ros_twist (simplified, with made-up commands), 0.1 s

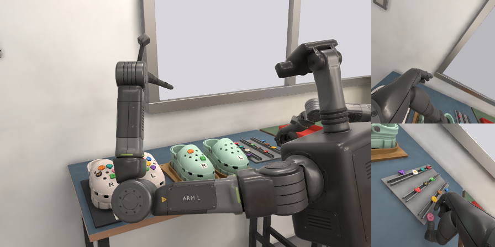R 457 -338 22, 2 0 -100, 100 -3 2, 17, tips 17 24 106, 17 69 108, 6 43 74, -10 40 66, -21 39 59. L 565 230 359, 21 -90 -38, -98 -21 -3, 96, tips 15 12 123, 21 -106 124, 4 -106 125, -13 -107 122, -28 -104 102. Base. Camera -279 761 509, 76 -58 -27, -61 -79 -3

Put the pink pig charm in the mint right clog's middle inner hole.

right_twist: {linear: {x: -0.001, y: 0.000, z: -0.023}, angular: {x: 0.00, y: 0.00, z: 0.00}}
right_gripper: {position: 0.017}
right_thumb: {thumb_x: 0.000, thumb_y: 0.000, thumb_z: 0.000}
right_index: {index_x: 0.000, index_y: 0.000, index_z: 0.000}
right_middle: {middle_x: 0.000, middle_y: 0.000, middle_z: 0.000}
right_ring: {ring_x: 0.000, ring_y: 0.000, ring_z: 0.000}
right_little: {little_x: 0.000, little_y: 0.000, little_z: 0.000}
left_twist: {linear: {x: 0.000, y: 0.000, z: 0.000}, angular: {x: 0.00, y: 0.00, z: 0.00}}
left_gripper: {position: 0.096}
left_thumb: {thumb_x: 0.000, thumb_y: 0.000, thumb_z: 0.000}
left_index: {index_x: 0.000, index_y: 0.000, index_z: 0.000}
left_middle: {middle_x: 0.000, middle_y: 0.000, middle_z: 0.000}
left_ring: {ring_x: 0.000, ring_y: 0.000, ring_z: 0.000}
left_little: {little_x: 0.000, little_y: 0.000, little_z: 0.000}
cmd_vel: {linear: {x: 0.000, y: 0.000}, angular: {z: 0.00}}
